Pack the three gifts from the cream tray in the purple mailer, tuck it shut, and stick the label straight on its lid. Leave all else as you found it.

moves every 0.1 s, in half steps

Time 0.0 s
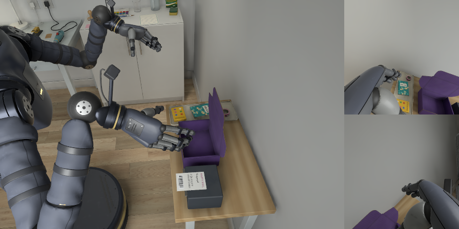C543 R494605356563549560565510424096t515488623i521606624m504606625r487607622l472604602e423635294 L466609462539561432416495447096t515512623i521394624m504394625r487393622l472396602e384643508

hold
R500494500 L500494500
R500480500e500480500 L500480500e500482500
R500464500e500464500 L500464500e500464500
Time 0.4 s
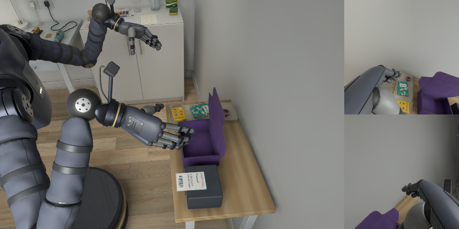C543 R495602356563549560565510424096t515488623i521606624m504606625r487607622l472604602e423633294 L466606463539561432416495447096t515512623i521394624m504394625r487393622l472396602e384641508

R498452500e502452500 L498452500e502454500
R498448500e506450498 L498448500e504452500
R500452500e504452500 L500450500e504452500
R502464500e496464502 L500464500e496460500
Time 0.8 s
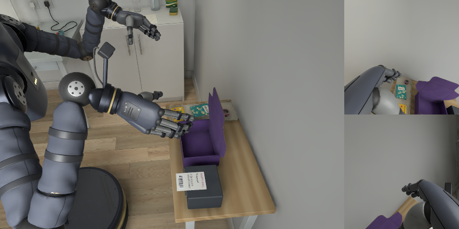C543 R494592356563549560564510424096t515488623i521606624m504606625r487607622l472604602e424623294 L466595462539561432415495447096t515512623i521394624m504394625r487393622l472396602e385631508

R500480500e490480503 L500482500e490476499
hold
hold
hold
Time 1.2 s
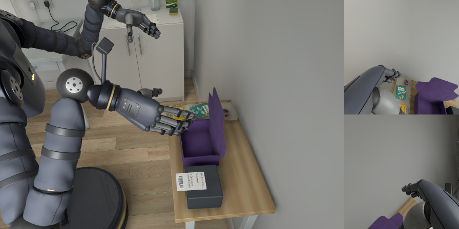C543 R494590356563549560565510424096t515488623i521606624m504606625r487607622l472604602e422621294 L466594462539561432416495447096t515512623i521394624m504394625r487393622l472396602e384628508

hold
R500500500
B503500494
B511500480
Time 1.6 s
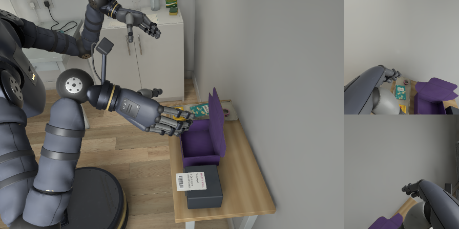C543 R494590355564548560564510424096t515488623i521606624m504606625r487607622l472604602e422621294 L467594462539561431415495448096t515512623i521394624m504394625r487393622l472396602e385628508

B521499462
R506504498 L508502498 B530499447
R506504496 B536498438
B539498433
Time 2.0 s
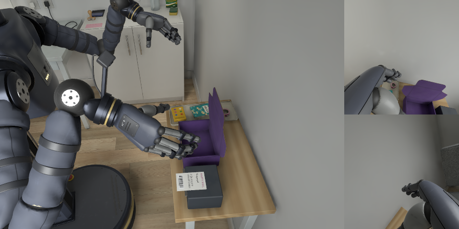C543 R498590337573549549551510414096t515488623i521606624m504606625r487607622l472604602e417621289 L488594446527561426408495462096t515512623i521394624m504394625r487393622l472396602e410628506

L500500498 B538498432
B534498439
B528498450
B520499467
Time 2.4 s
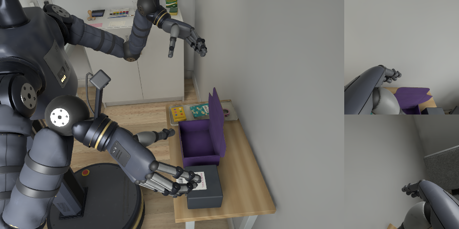C543 R498590317580549536536510407096t515488623i521606624m504606625r487607622l472604602e409621283 L507594426514561422403495478096t515512623i521394624m504394625r487393622l472396602e442628498

R497498503 L495498503 B509500485
R498496507
L493496506
hold
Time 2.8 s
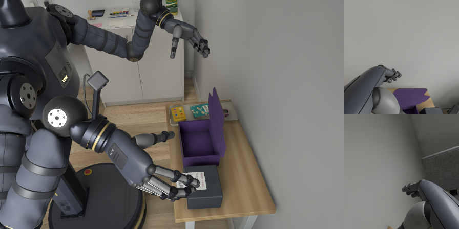C543 R497590316580548535534510407096t515488623i521606624m504606625r487607622l472604602e409620282 L508594425513561422402495479096t515512623i521394624m504394625r487393622l472396602e447628496

hold
L504502499
hold
hold
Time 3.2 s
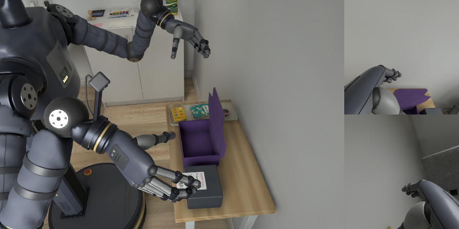C543 R498590316580549535534510407096t515488623i521606624m504606625r487607622l472604602e409620282 L508594425513561422402495479096t515512623i521394624m504394625r487393622l472396602e447628497

hold
hold
hold
hold
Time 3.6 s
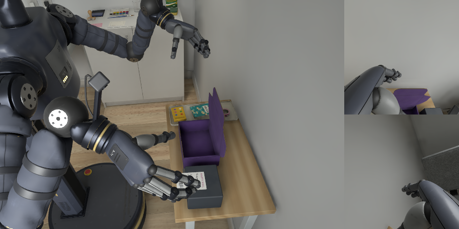C543 R498590316580549535534510407096t515488623i521606624m504606625r487607622l472604602e409620282 L508594425513561422402495479096t515512623i521394624m504394625r487393622l472396602e447628497

Li499500500m500513500r500505501
Li496500500m500539491r500528499l501515506
Li495500500m501556468r501560478l505546502
Li496500500m502545454r502558452l507563477
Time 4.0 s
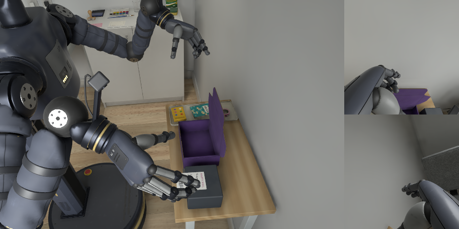C543 R498590316580549535534510407096t515488623i521606624m504606625r487607622l472604602e409620282 L508594425513561422402495479077t515512623i517395624m505445604r486443610l474430608e447628497

Lm502521461r504532448l506546454
Lm501505480r502507468l503516460
Ll501500482
Lr500500498l500498495
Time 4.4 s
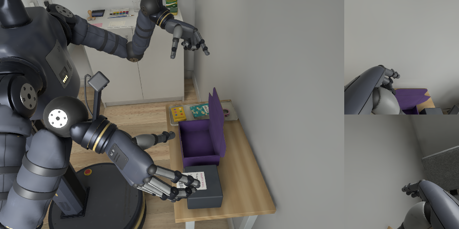C543 R498590316580549535534510407096t515488623i521606624m504606625r487607622l472604602e409620282 L508594425513561422402495479072t515512623i516395624m506456575r490460567l479461563e447628497

Lr500500499l500499497
Ri498500500m500487500r500495501
Ri496500500m500461491r500472499l501485506
Ri495500500m501444468r501440477l505454502 Ll501501499
Rm502455454r502442452l507437477
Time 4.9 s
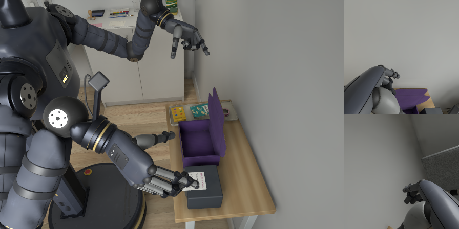C543 R498590316580549535534510407082t515488623i517606624m504565614r485572618l473584609e409620282 L508594425513561422402495479072t515512623i516395624m506456575r490460566l478460560e447628497

Ri498500500m502478461r505468448l506454454
Rm501495480r502494469l504483458
Rr500500490l501500481
Rr500500498l500502495
